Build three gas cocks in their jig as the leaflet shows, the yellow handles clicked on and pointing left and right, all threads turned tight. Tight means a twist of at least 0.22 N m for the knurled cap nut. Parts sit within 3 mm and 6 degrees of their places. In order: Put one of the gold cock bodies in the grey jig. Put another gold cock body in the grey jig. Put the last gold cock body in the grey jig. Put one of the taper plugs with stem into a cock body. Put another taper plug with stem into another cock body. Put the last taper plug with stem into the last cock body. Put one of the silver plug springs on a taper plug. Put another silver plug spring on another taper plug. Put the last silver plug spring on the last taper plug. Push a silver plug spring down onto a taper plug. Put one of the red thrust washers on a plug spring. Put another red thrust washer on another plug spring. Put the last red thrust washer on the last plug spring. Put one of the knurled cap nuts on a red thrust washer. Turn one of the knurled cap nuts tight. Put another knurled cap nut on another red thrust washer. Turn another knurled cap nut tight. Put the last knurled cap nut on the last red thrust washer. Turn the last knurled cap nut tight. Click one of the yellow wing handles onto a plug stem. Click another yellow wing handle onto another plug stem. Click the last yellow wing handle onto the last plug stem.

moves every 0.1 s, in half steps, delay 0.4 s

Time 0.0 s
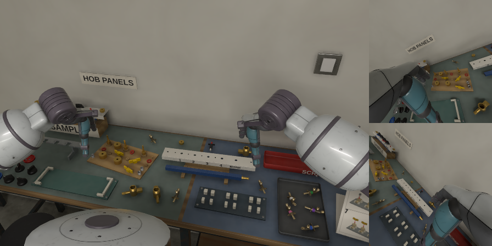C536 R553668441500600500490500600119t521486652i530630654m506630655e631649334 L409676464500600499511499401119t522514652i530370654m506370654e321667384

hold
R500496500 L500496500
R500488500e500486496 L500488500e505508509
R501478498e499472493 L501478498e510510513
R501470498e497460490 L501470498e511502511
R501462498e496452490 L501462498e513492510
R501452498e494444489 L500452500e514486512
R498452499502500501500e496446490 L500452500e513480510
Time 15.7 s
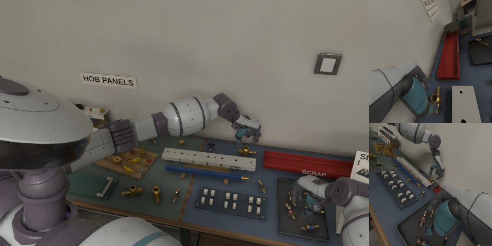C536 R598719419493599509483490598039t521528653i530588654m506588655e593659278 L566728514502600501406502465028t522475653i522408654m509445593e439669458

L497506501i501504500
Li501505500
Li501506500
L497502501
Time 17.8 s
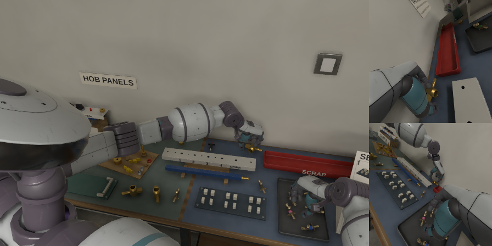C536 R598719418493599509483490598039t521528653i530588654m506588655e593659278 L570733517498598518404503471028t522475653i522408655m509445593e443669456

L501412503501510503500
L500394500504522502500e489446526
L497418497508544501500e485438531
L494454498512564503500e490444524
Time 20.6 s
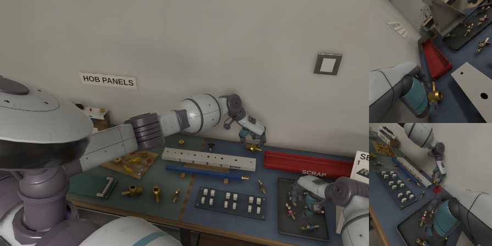C536 R598719419493599509482490598039t521528653i530588654m506588655e593659278 L574733521506599516402502519028t522475653i522409655m509445593e465655447

L499478502
L500452500
L498426499502498501500e445490544
L498416499504494500500e439482548
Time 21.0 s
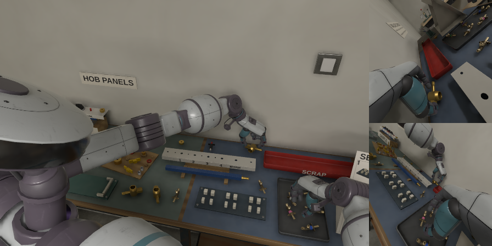C536 R598719419493599509483490598039t521528653i530588654m506588655e593659278 L574734520506598517402502519028t522475653i522409655m509445593e466655447

L499440497513484499500
L500476494523472496500
L502508490524470495500
L505528493517480496500
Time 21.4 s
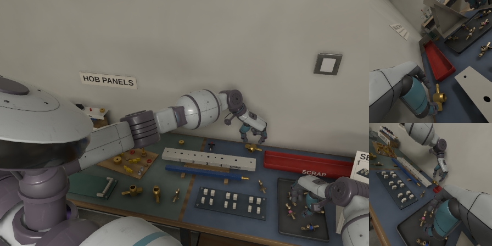C536 R598719419493599509483490598039t521528653i530588654m506588655e593659278 L574725520505598517402502519028t522475653i522409655m509445593e459655452

L503540497507492499500
L501534498
L499516502
hold
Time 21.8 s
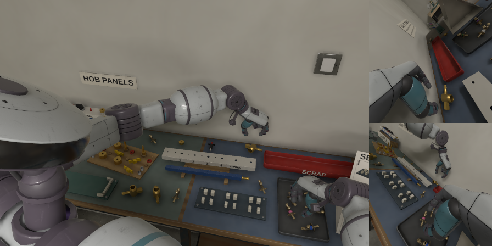C536 R598719419493599509482490598039t521528653i530588654m506588655e593659278 L574717520502595531400501502028t522475653i522409655m509445593e446654461

hold
hold
hold
L501520503
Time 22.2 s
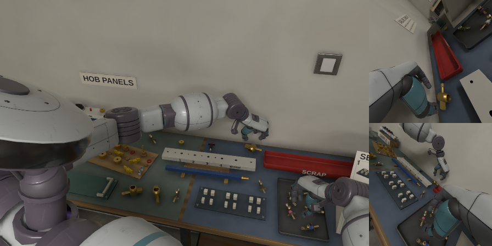C536 R598719419493599509482490598039t521528653i530588654m506588655e593659278 L574723520501594534400502499028t522475653i522409655m509445593e445657460

L503538503
L503548503
L501542503
L499530502
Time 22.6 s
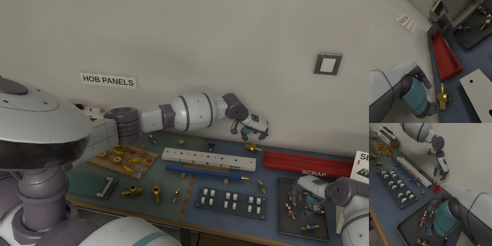C536 R598719419493599509482490598039t521528653i530588654m506588655e593659278 L574724520501594534400502499028t522475653i522409655m509445593e445657460

L500518500
hold
hold
hold
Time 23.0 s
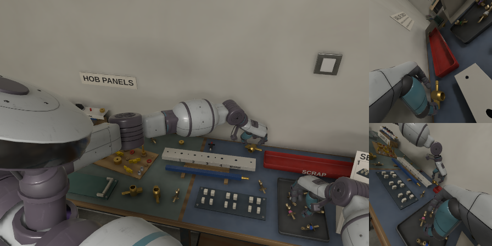C536 R598719419493599509482490598039t521528653i530588654m506588655e593659278 L574733521501594534400502499028t522475653i522409655m509445593e448661457

L498482499e491488511
L498464499500498500500e487480516
L500452500e487476516
L500456500e491480511
L498470499e493486508
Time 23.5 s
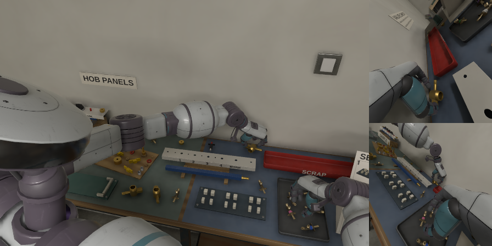C536 R598719419493599509483490598039t521528653i530588654m506588655e593659278 L575734521501594534400502499028t522475653i522409655m509445593e449662456

L500482500
hold
hold
hold
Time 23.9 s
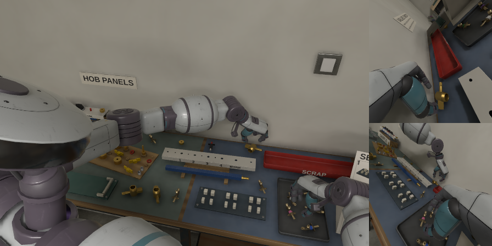C536 R598719419493599509482490598039t521528653i530588654m506588655e593659278 L574726521501594534400502498028t522475653i522409655m509445593e446658459

hold
L500516500500504500500
L501536498501506498500
L501548498500506500500
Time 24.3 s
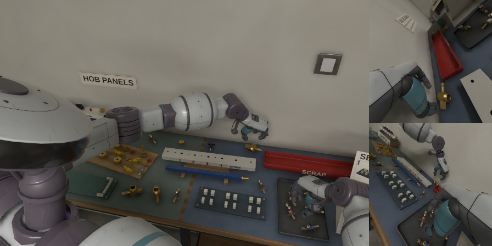C536 R598719419493599509483490598039t521528653i530588654m506588655e593659278 L574724521501594534400502498028t522475653i522409655m509445593e446657460

L500544500
L500528500
L500516500
L500504500
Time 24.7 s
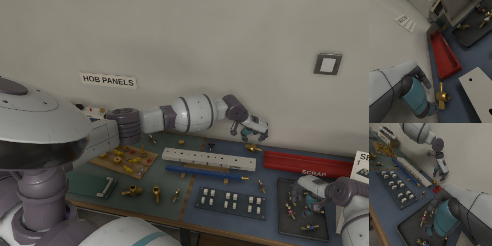C536 R598719419493599509482490598039t521528653i530588654m506588655e593659278 L574727520502594534400502500028t522475653i522409655m509445593e446659459

hold
L500502500
hold
L501498498
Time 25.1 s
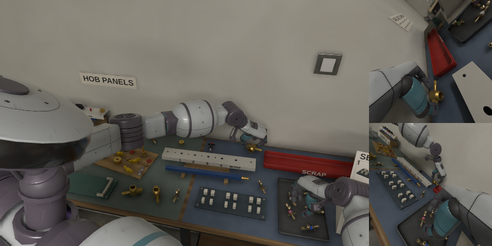C536 R598719419493599509482490598039t521528653i530588654m506588655e593659278 L575734521502594534400502502028t522475653i522409655m509445593e448662457

L500482500
L500464500
L500454500
L498458499
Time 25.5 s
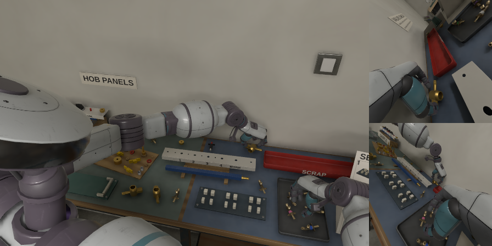C536 R598719419493599509483490598039t521528653i530588654m506588655e593659278 L575734520502594534400502502028t522475653i522409655m509445593e448662456

L500470500
L499484502e495488507
L500496500e498492506
Le497496503
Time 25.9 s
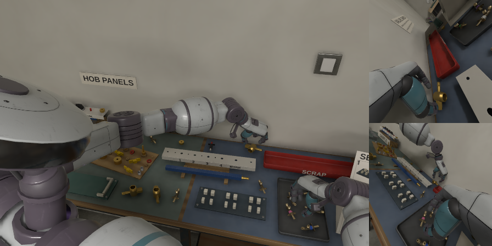C536 R598719419493599509482490598039t521528653i530588654m506588655e593659278 L575728520502594534400502502028t522475653i522409655m509445593e447659458

hold
hold
hold
L502518501500496500500
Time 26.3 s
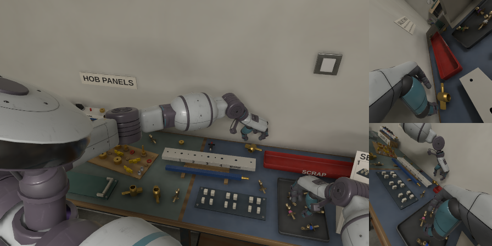C536 R598719419493599509482490598039t521528653i530588654m506588655e593659278 L574724520502594534400502502028t522475653i522409655m509445593e446657460

L503536503498494499500
L503548503498494499500
L503542503
L500530500
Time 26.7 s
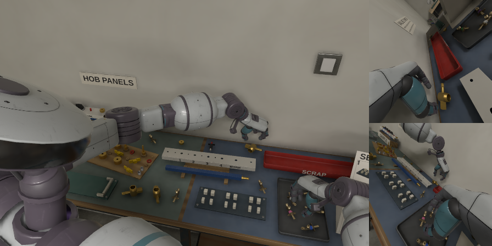C536 R598719419493599509482490598039t521528653i530588654m506588655e593659278 L574724520502594534400502502028t522475653i522409655m509445593e446657460

L500516500
L500506500
hold
hold
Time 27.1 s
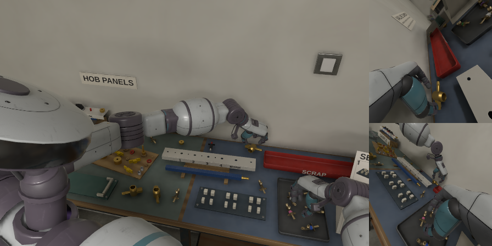C536 R598719419493599509482490598039t521528653i530588654m506588655e593659278 L575732521501594533400502498028t522475653i522409655m509445593e448661457

hold
L500484500502502501500t500499500i500502500
L498470499504506502500t499496500i500504500
L494468493511522505500t500496500i500505500m500500499
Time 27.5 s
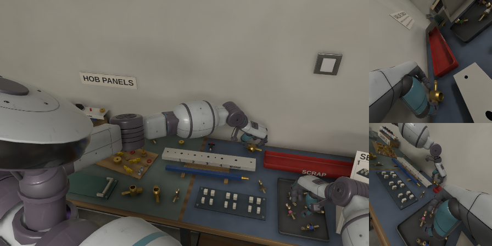C536 R598719419493599509482490598039t521528653i530588654m506588655e593659278 L575734521502594534400502498028t522475653i522409655m509445593e449662456

L489482485520542510500t500500501i500501500
L486494481526552511500t500499500i500501500e472494515
L488496482527554509500t500494499i501507499m500500499
L487500484526554504500t500499500i500501500m500500501
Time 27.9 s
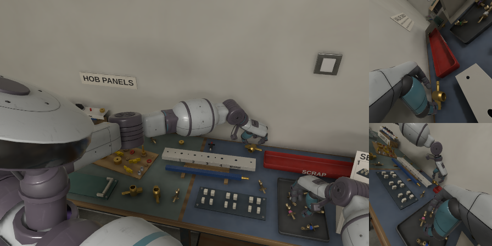C536 R598719419493599509482490598039t521528653i530588654m506588655e593659278 L575730521502593536400502501025t521473653i522411655m509445593e448661457

L485508483524552504500t500500501
L486512486522542500500t500502501
L491510490516532498500
L494514493509518499500
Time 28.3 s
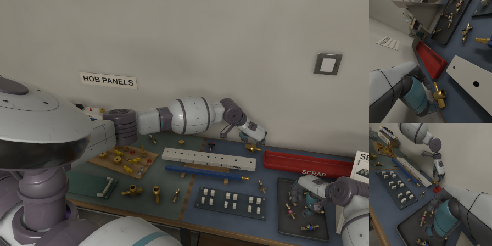C536 R598719419493599509483490598039t521528653i530588654m506588655e593659278 L573728518512586550407491537019t521470653i523415654m509445592e442659460

L498510499
L502504501
hold
hold
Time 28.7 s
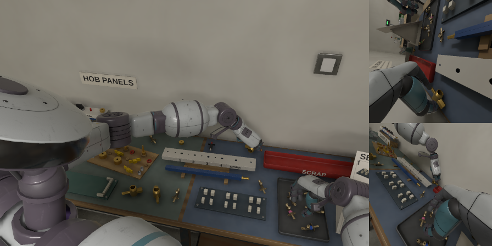C536 R598719419493599509482490598039t521528653i530588654m506588655e593659278 L571730515527578557421485559022t521471654i522413655m509445593e436663462

hold
hold
L500506500
L500510500
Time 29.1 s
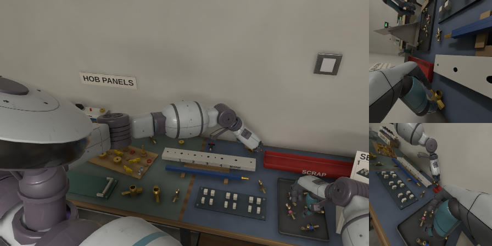C536 R598719419493599509482490598039t521528653i530588654m506588655e593659278 L571731515528578557422484560022t521471654i522413655m509445593e436664461

L500512500
L501512503
L501512503
L502512501
L502512501
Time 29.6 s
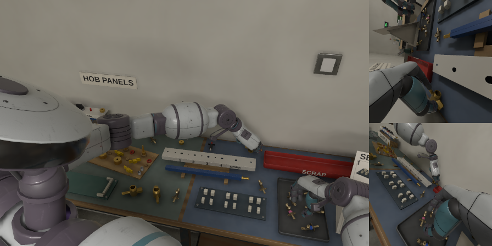C536 R598719419493599509482490598039t521528653i530588654m506588655e593659278 L571732515527578557422484560022t521471654i522413655m509445593e436664461

L500512500
L500512500
L501510503
L501512503
